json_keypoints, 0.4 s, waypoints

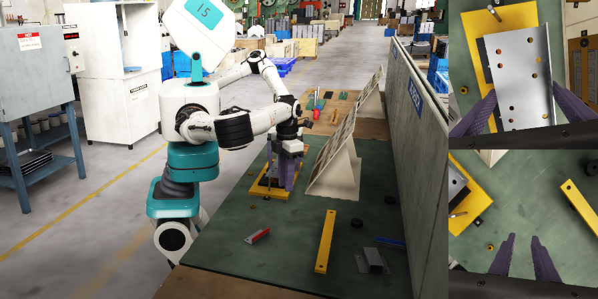R 342 -288 117, 0 0 -100, 27 -96 0, 32. L 400 -13 62, 0 0 -100, 91 -41 0, 102. Base. Camera 82 -1355 668, 5 93 -36, 100 -7 -3
{"right": {"points": [341.4, -287.8, 237.1, 334.9, -262.7, 117.1, 348.9, -312.4, 117.1]}, "left": {"points": [400.6, -12.6, 182.1, 455.9, -38.1, 62.1, 345.0, 12.1, 62.1]}, "base": [0.0, 0.0, 0.000]}

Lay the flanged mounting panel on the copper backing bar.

{"right": {"points": [341.0, -287.6, 237.4, 334.7, -262.5, 117.4, 348.6, -312.2, 117.4]}, "left": {"points": [378.0, -2.4, 179.5, 428.9, -25.7, 59.6, 327.1, 20.3, 59.4]}, "base": [0.0, -0.1, 0.000]}
